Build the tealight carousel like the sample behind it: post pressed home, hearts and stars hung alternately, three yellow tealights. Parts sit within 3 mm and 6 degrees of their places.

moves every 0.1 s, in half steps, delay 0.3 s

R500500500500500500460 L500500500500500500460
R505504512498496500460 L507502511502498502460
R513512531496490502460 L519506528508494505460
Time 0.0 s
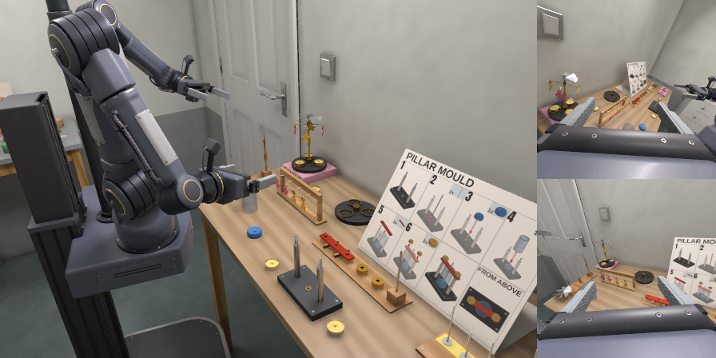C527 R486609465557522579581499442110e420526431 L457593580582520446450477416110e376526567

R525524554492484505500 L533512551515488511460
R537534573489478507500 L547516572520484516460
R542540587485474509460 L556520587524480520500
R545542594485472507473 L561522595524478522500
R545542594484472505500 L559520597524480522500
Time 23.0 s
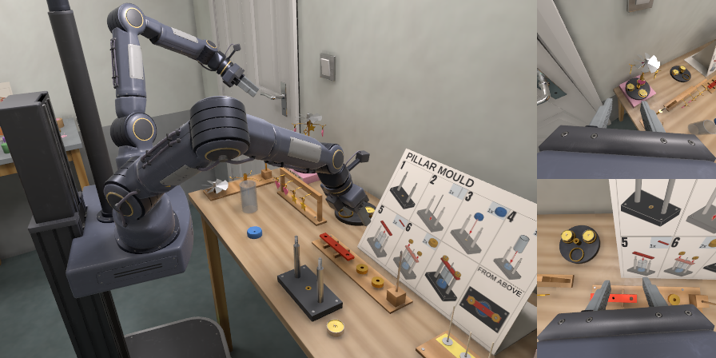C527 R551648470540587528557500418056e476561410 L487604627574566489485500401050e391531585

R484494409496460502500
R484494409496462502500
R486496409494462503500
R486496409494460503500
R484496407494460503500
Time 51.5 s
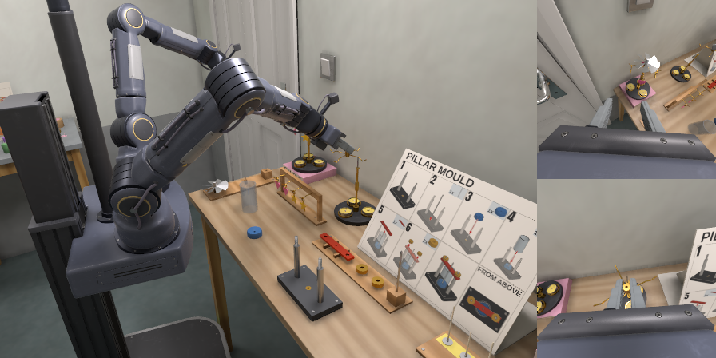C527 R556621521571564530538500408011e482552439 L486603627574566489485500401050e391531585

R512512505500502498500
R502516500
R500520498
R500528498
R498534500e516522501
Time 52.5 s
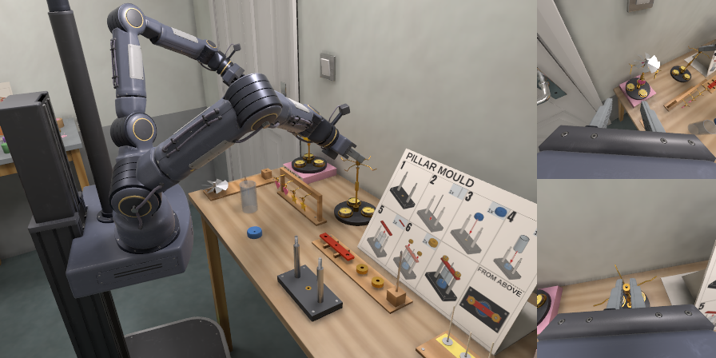C527 R563632525572564527535500406011e490560445 L487603627574566489485500401050e391531585

R498500498500500502519
hold
hold
hold
hold
R500498498
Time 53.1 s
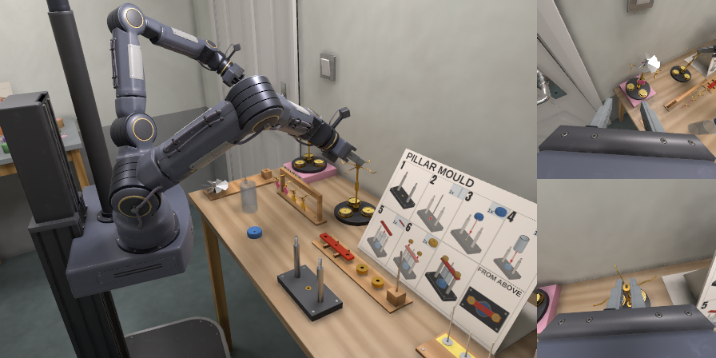C527 R563633525571565527535500406011e490561445 L486603627574566489485500401050e391531585

R498494496
R489482493
R475466490
R454452484
R436450484500500502500
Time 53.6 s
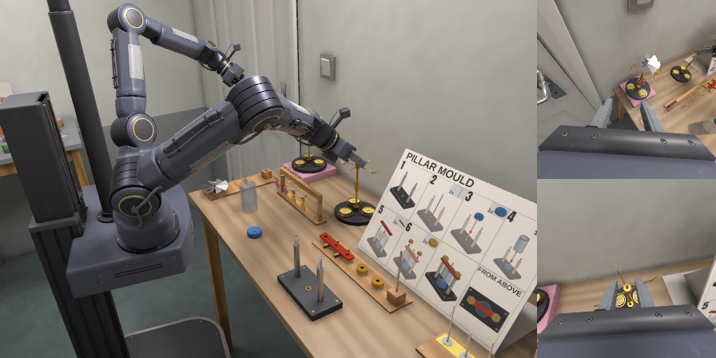C527 R563633525571565527536500407030e490561445 L487604627574566489485500401050e391531585

R418476503499498506500
R406510526495496512515
R397532543493496517500
R398542547493496517500
R398546549491496517500
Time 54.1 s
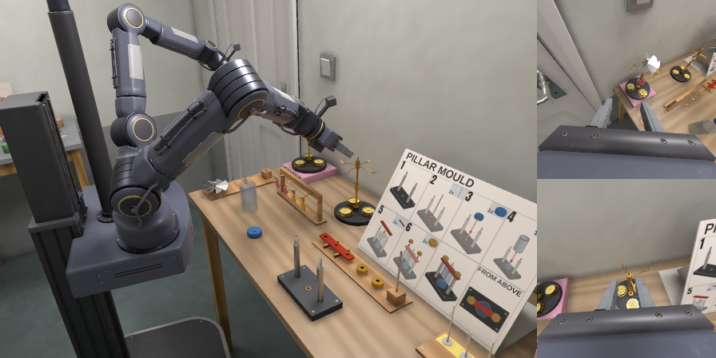C527 R551624523570566527536500407030e483552441 L486603627574566489485500401050e391531585

R402546549491496517500
R402544549493496517500
R398546549494494519500e515522559
R400544549492494519500e513526561
R404548547491494517500e512528567
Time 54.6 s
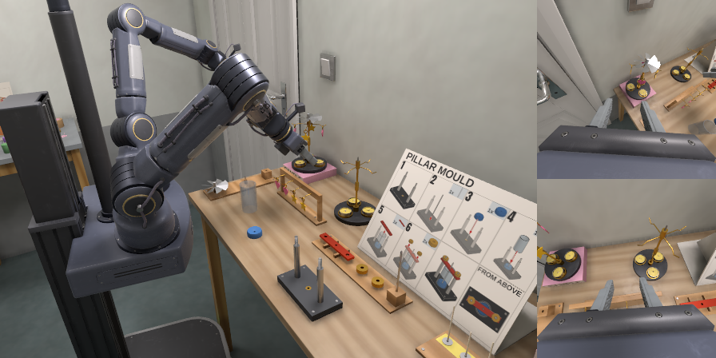C527 R525635536559577525539500408045e484552452 L487604627574566489485500401050e391531585

R419562539491496517500
R436574528493496517500
R461570515495496514500
R482552504497496508500
R496526498498498504500
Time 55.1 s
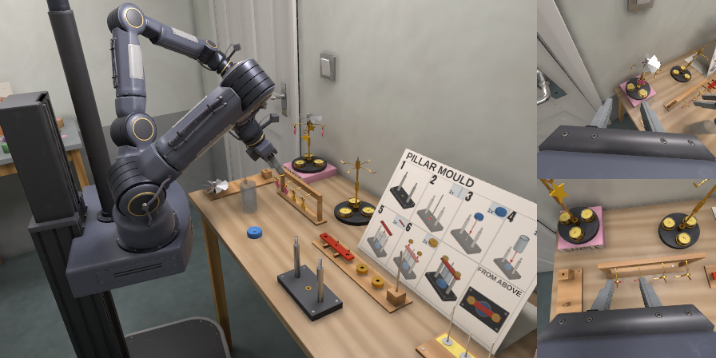C527 R500648549545587521544500410045e487559469 L486603627574566489485500401050e391531585

hold
hold
R498498498
R500502500
R512512505
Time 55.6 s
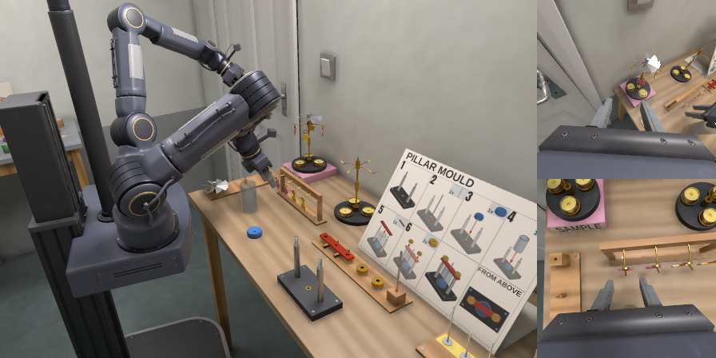C527 R495660551537591520545500411045e490565475 L487604627574566489485500401050e391531585

R527522512
R533524515
R527518512
R515508507
hold
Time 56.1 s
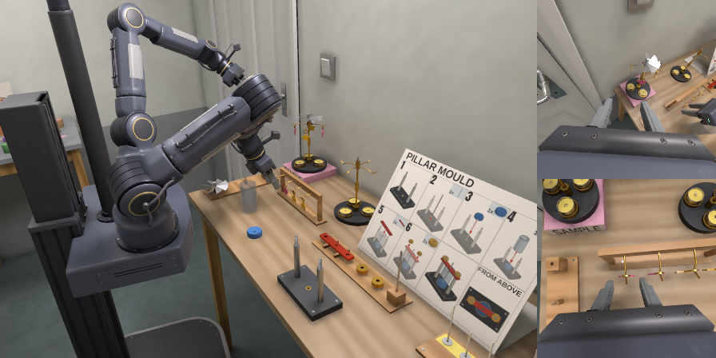C527 R499663553537591520546501411045e491568476 L486604627574566489485500401050e391531585

R500498498
R500498496500500500481
hold
hold
hold
hold
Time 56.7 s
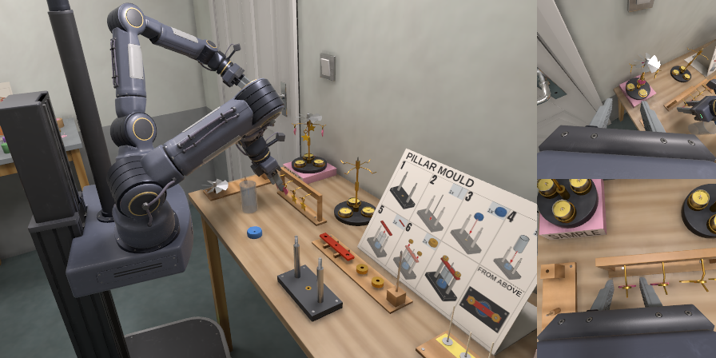C527 R502665554537591520546500411045e492570477 L486604627574566489485500401050e391531585

hold
R498498498
R496494498500500500497
R493490495
R487486491
R481484488
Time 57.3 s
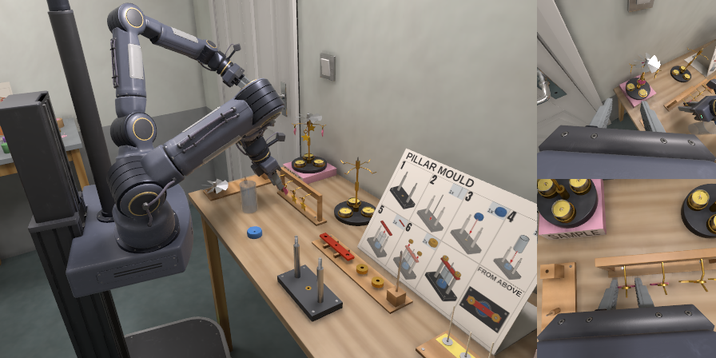C527 R502665554537591519545500411029e492570477 L486604627574566489485500401050e391531585

R475480486
R477476486
R479462488
R485446487500504500500e488472481
R499428484500514500500e486466475
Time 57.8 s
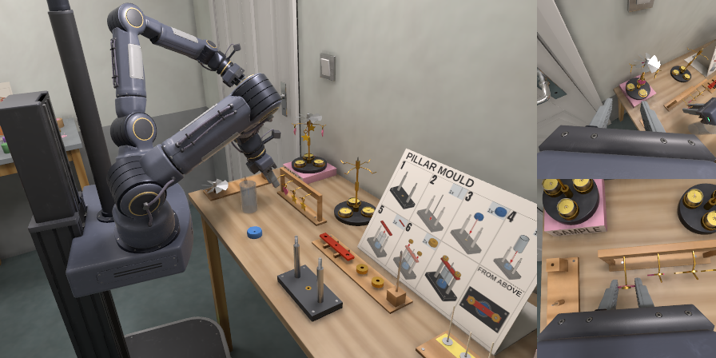C527 R498661552537591519546500411029e491567476 L486604627574566489485500401050e391531585

R516424478500524500500e484466475
R536446481500534500500
R553474483500538500500
R559490487500540500500
R561492487500540500500
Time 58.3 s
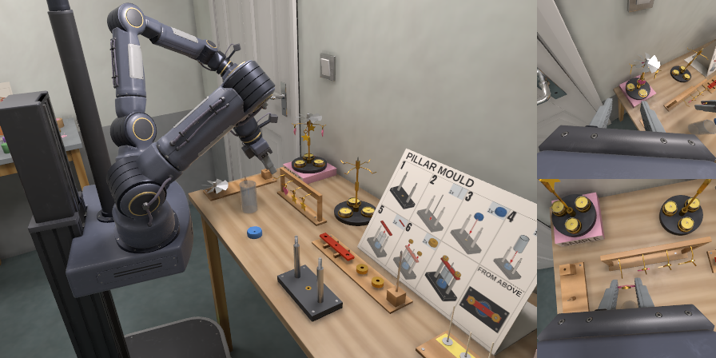C527 R498646548540591515535500406029e487559471 L486603627574566489485500401050e391531585

R559492487500538500500
R559494487500538498500
R559494487500540498500
R557494487500540500500
R557492485500540500500
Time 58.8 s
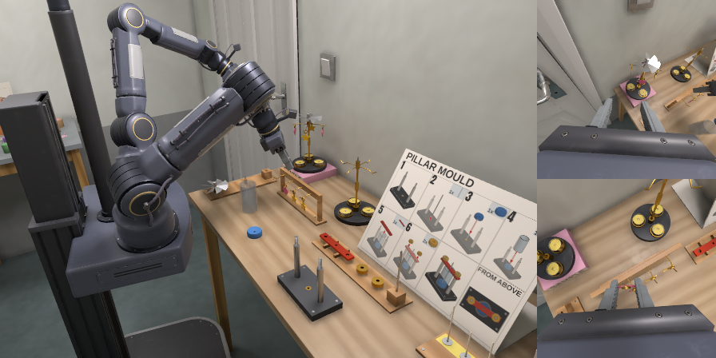C527 R514643545542591500499500400029e487560472 L486604627574566489485500401050e391531585

R557492485500540500500
R557492487500538498500
R555492487500538498500
R555492487500538500500
R557492487500540500500
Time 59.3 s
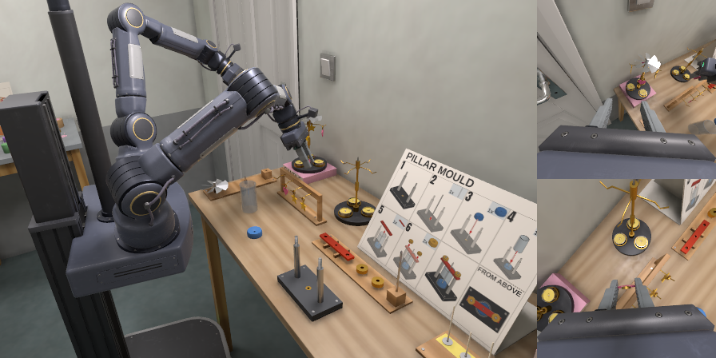C527 R529642542539591485464500407029e488564477 L486604627574566489485500401050e391531585

R555494487500538498500
R549494490500534498500
R539494490500526498500
R525494492500518500500
R512496495500510500500
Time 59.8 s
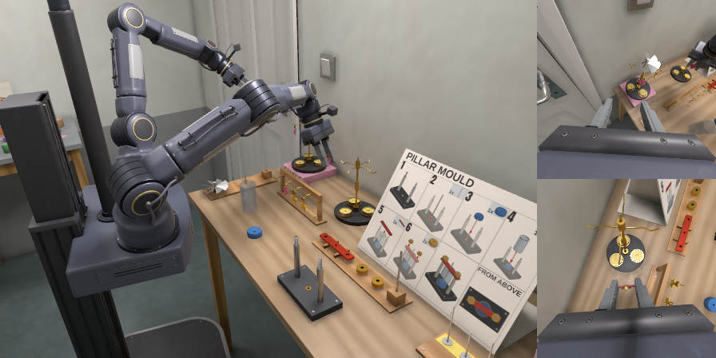C527 R544640539531591472434500425029e489573486 L487604627574566489485500401050e391531585

hold
hold
hold
hold
R498498496
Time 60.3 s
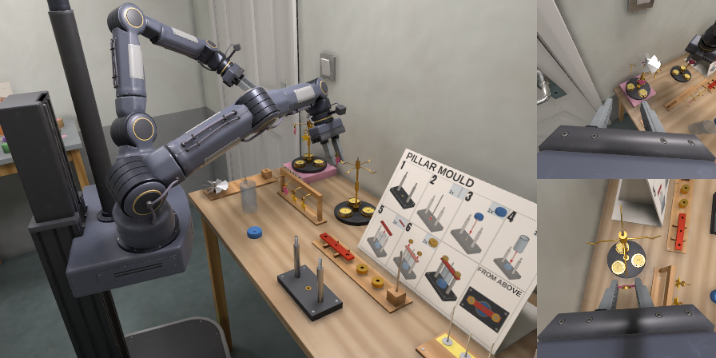C527 R549640538528591468425499433029e489579492 L486604627574566489485500401050e391531585

hold
R498498496
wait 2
R505506488
R512514479
R516516476
R513514483
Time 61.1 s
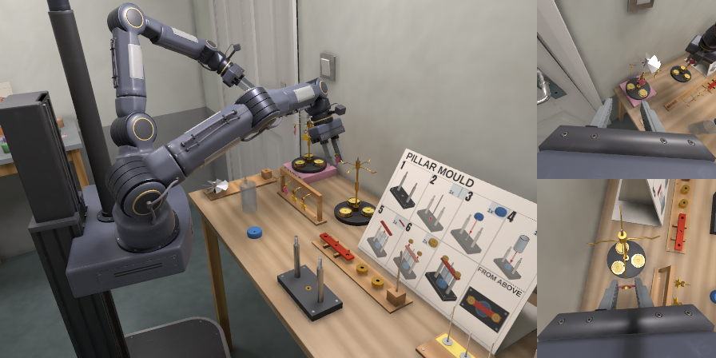C527 R549640538528591468426500433029e489578491 L486604627574566489485500401050e391531585

R511512485
R509510485
R507508489
R503506494
hold
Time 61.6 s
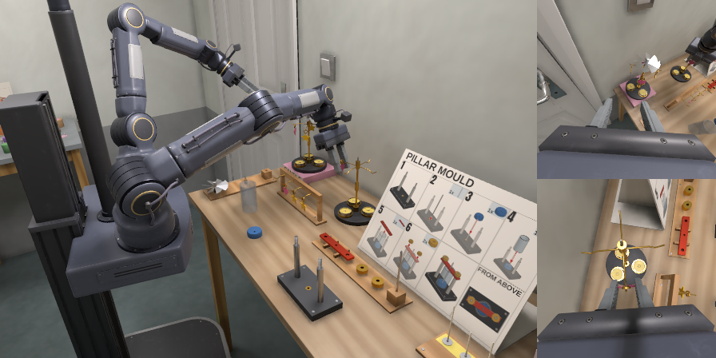C527 R552644534528591468425499433029e491580488 L486604627574566489485500401050e391531585

hold
hold
R498498496502500498517
hold
R500498496500500500500
hold
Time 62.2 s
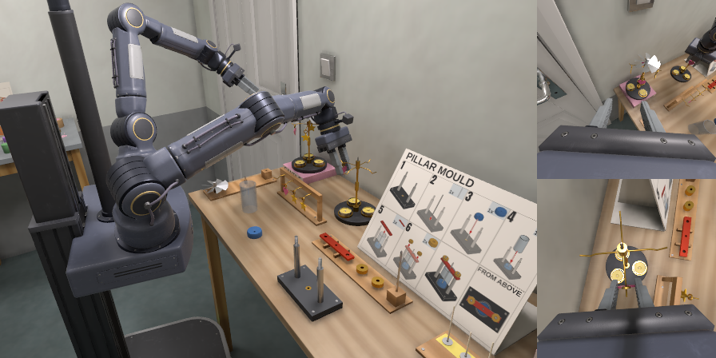C527 R553645533528591468425500433029e492581488 L486604627574566489485500401050e391531585

hold
hold
R490494505
R476488518500498500500
R458482528500492498500
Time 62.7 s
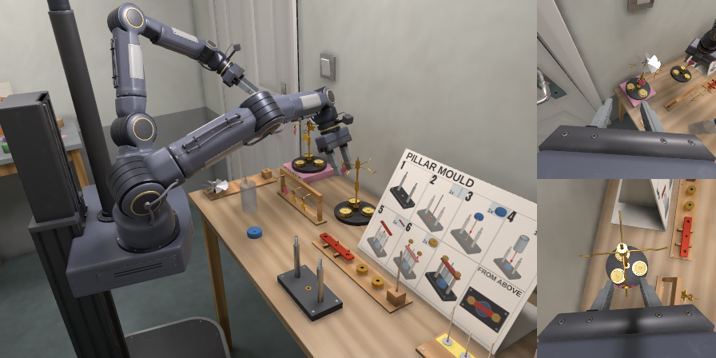C527 R553645533528591469426500433046e492580487 L486604627574566489485500401050e391531585

R444482525500480498500
R439486511498472496500
R441494493498464496500
R446500481498462496500
R448500477498460496500
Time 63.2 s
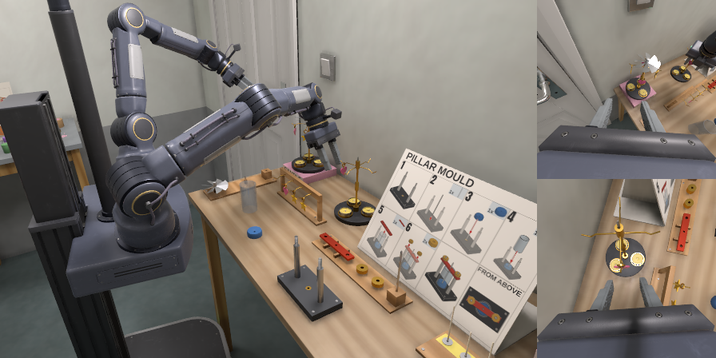C527 R544642538532590471432500426046e490576487 L486604628574566489485500401050e391531585

R450502480498462496500
R448502483498462496500
R448502481498460496500e494472456
R450504480498462496500
R452508482498460496500
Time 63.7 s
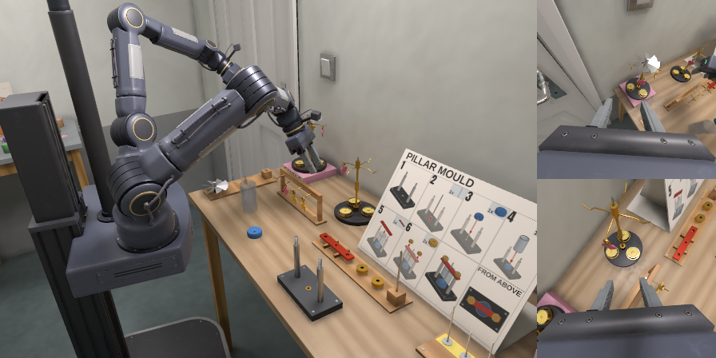C527 R531642534545588482462501408046e488563475 L486604627574566489485500401050e391531585

R456514484500460496500
R460520483500462496500
R462526483499462494500
R467532487501462494500
R471540487502462496500
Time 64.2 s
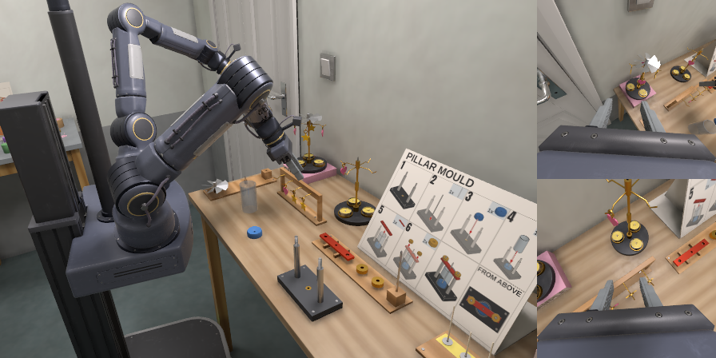C527 R518645530552585499497500400046e486555464 L486604627574566489485500401050e391531585

R475542488502462496500
R477544488502464496500
R479538490502468496500
R483530491502476498500
R490516495500486498500
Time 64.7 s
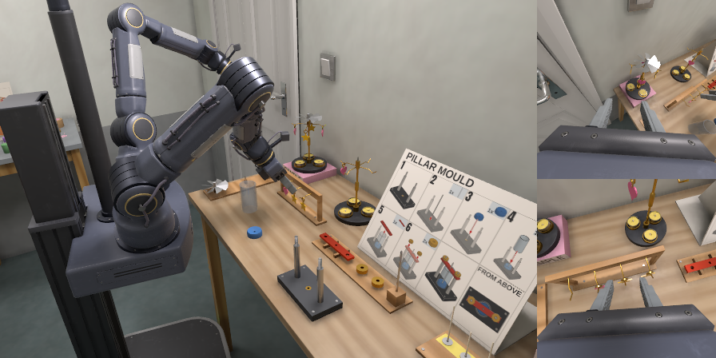C527 R511655528553583518531500405046e486555458 L487604627574566489485500401050e391531585

hold
R498500498500498500500
hold
hold
R513510507
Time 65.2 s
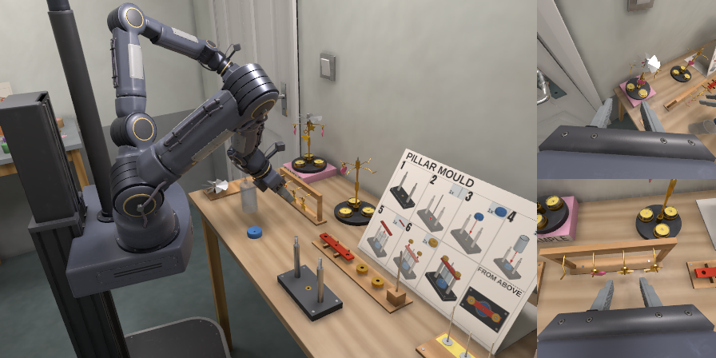C527 R508660527552582526546500411046e488558456 L487604627574566489485500401050e391531585

R527522514
R532524517e519532508
R527516514
R517508507
hold
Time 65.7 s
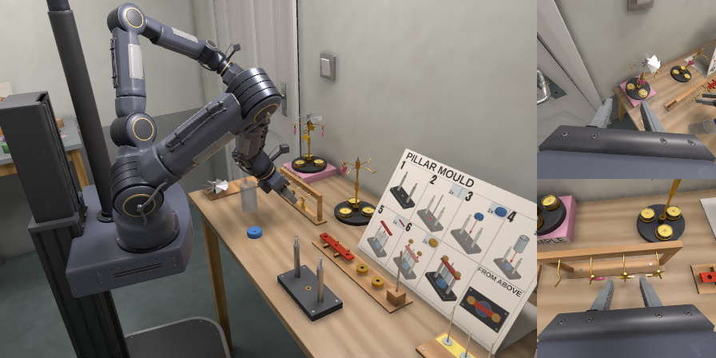C527 R511663529551582526546500411046e490560457 L486604627574566489485500401050e391531585

hold
R498498498500500500484
hold
hold
hold
hold
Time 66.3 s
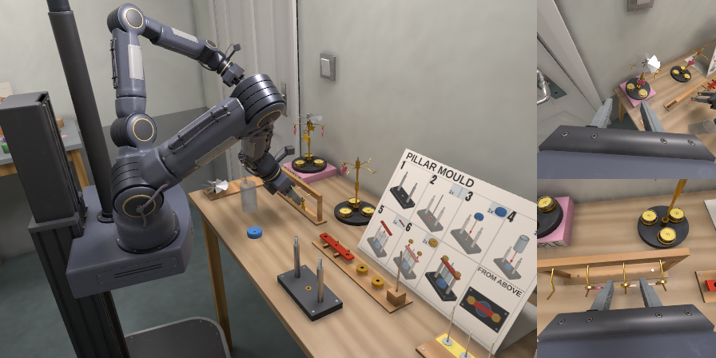C527 R514665530551582526546500411046e492564458 L486603627574566489485500401050e391531585

R496496496
R492492495502500500497
R485486491
R481482488
R479480488
R477478486
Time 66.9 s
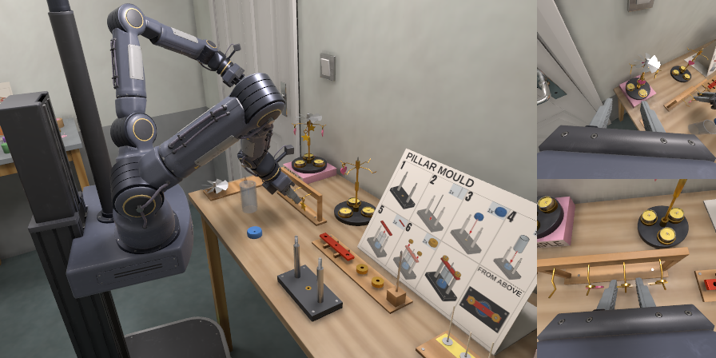C527 R514664530551582526546500411032e492563457 L487604627574566489485500401050e391531585

R484466481
R496450476500498500500
R515432469500494500500
R535424461500490500500
R561434460500488500500
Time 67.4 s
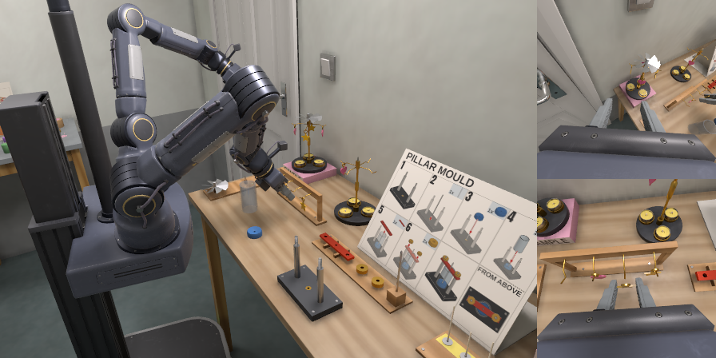C527 R509659527551582527546500411032e488558454 L487604627574566489485500401050e391531585

R581454465500484500500
R596472469500482500500
R602482473500482500500e518528456
R596490477500482500500
R586494478500484500500
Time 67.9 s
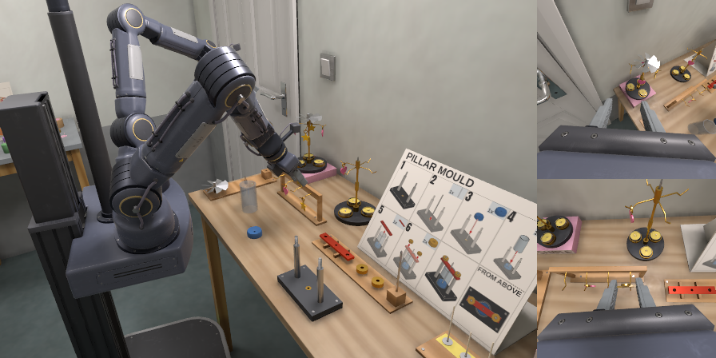C527 R520643518548582531554500416032e477547440 L486603627574566489485500401050e391531585

R567494482500486498500
R547494486500490498500
R524496494
R506498497
hold
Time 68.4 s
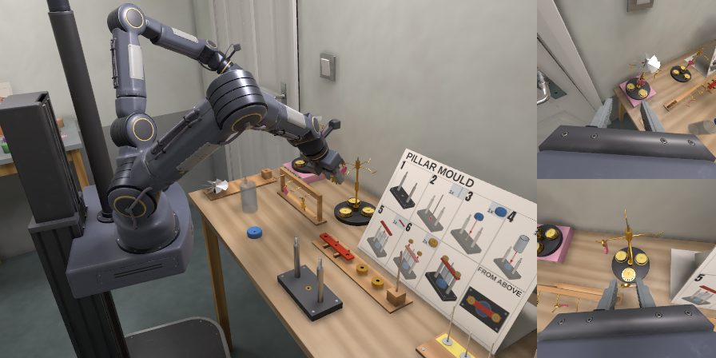C527 R544640512543582538565501424032e483556430 L487604627574566489485500401050e391531585

hold
hold
hold
R498500502
hold
hold
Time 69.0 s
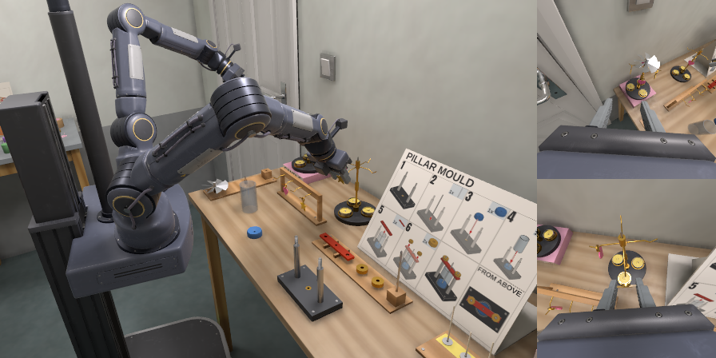C527 R548640511543582539567500426032e484558429 L487603627574566489485500401050e391531585

hold
R506506503
R515512511498498500500
R517514513
R513514511500500500500
R511512511
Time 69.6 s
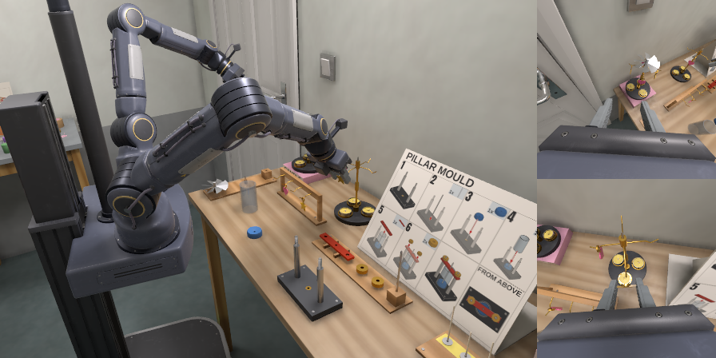C527 R548640512543582539567500426032e485559429 L486603627574566489485500401050e391531585

R509510511
R507506507
R502506502
R498504502500508500500
R494500503500516500500
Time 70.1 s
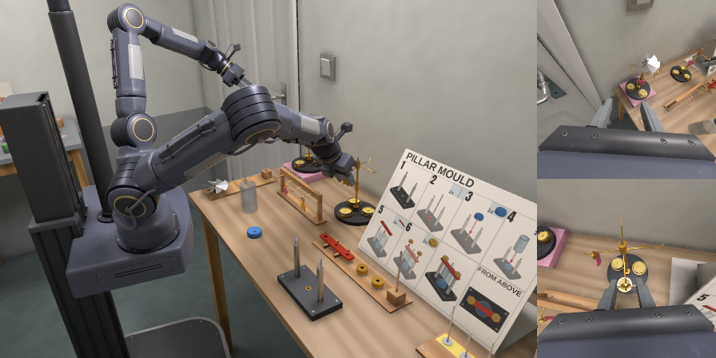C527 R552644515542582539567500426032e489563433 L487603627574566489485500401050e391531585

R491496507500526498500
R491498509500532500500
R491498513500536500500
R493498511500538500500
R491496513500538498500
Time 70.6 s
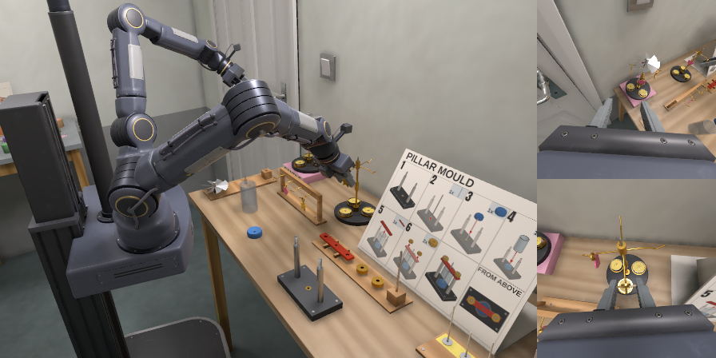C527 R552645517546582534559500419032e489560438 L487603627574566489485500401050e391531585

R493498513500538500500
R493498513500538500500
R495498512500538500500
R495498514500536500500
R497498512500536500500
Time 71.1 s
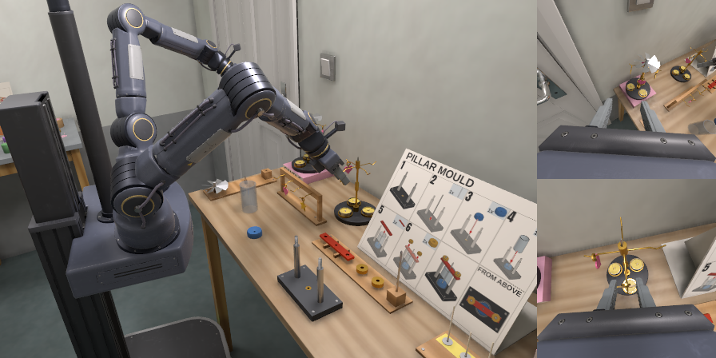C527 R550645520555582517530500405032e487556451 L486603627574566489485500401050e391531585

R497500512500536500500
R499498512500536500500
R501498514500536498500
R501498514500538498500
R501498514500538500500
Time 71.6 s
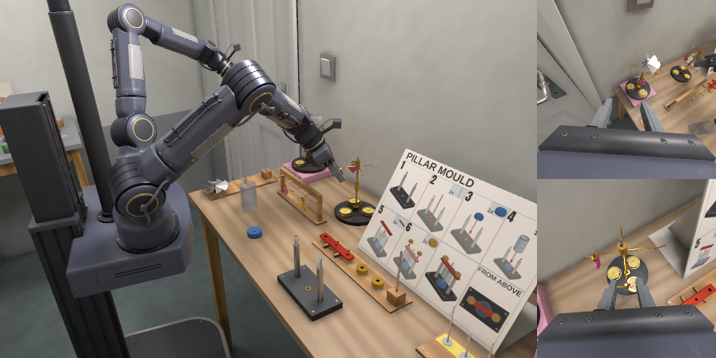C527 R550645524557582498497500400032e487558464 L486604627574566489485500401050e391531585

R503498510500536500500
R505498512500536500500
R505498512500536500500
R505498512500536500500
R507498509500536498500
